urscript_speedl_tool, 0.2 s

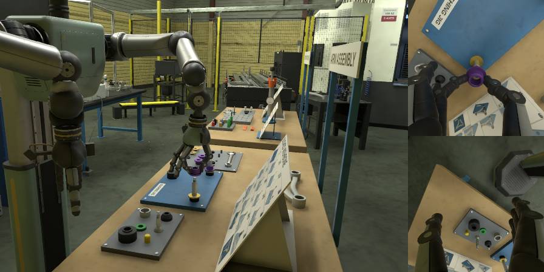R -316 350 750, -1 100 1, -45 -1 89, 126, tips 0 -75 145, 23 74 147, 0 74 147, -23 74 147. L -17 373 1041, -2 100 1, 89 2 45, 24, tips 0 21 144, 23 -77 145, 0 -21 147, -23 -77 145. Base. Camera 499, 1 24 97, 100 -3 0

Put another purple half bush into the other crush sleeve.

speedl(in_tool([0.000, 0.000, 0.000, 0.00, 0.00, 0.00]), a=5) # right
rq_move(0) # right
set_thumb([0.000, 0.000, 0.000]) # right
set_index([0.000, 0.000, 0.000]) # right
set_middle([0.000, 0.000, 0.000]) # right
set_ring([0.000, 0.000, 0.000]) # right
speedl(in_tool([0.011, 0.005, 0.084, 0.02, 0.01, 0.00]), a=5) # left
rq_move(236) # left
set_thumb([0.000, 0.000, 0.000]) # left
set_index([0.000, 0.000, 0.000]) # left
set_middle([0.000, 0.000, 0.000]) # left
set_ring([0.000, 0.000, 0.000]) # left
set_base([0.000, 0.000, 0.00])
